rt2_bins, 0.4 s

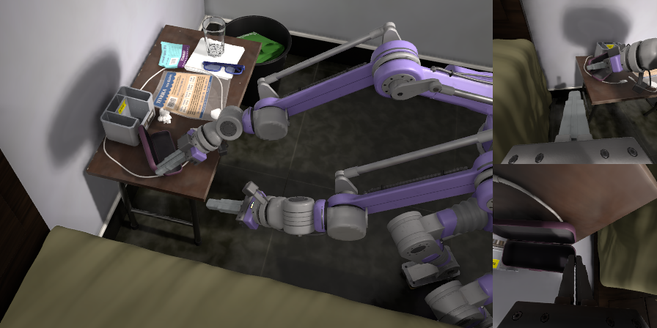R 771 -434 58, 80 -9 -60, 10 99 -1, 2. L 678 -256 111, 64 -62 -45, -64 -76 13, 0. Camera 822 387 1194, -19 -55 -81, -95 32 1

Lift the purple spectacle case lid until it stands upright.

0 130 126 123 126 129 124 245 128 128 128 128 128 128 255
